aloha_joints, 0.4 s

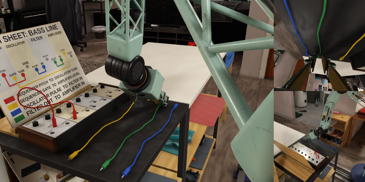R joints -40 55 113 -131 42 -12, 824 443 848, 77 -1 -64, 1 100 -1, 25. Torso joints 155. Camera -61 94 1298, 82 42 -40, 45 -90 -2
[-0.697, 0.963, 1.976, -2.287, 0.729, -0.207, 0.14, 0.155]

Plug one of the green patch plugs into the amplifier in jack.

[-0.697, 0.966, 1.974, -2.287, 0.728, -0.206, 0.00, 0.155]
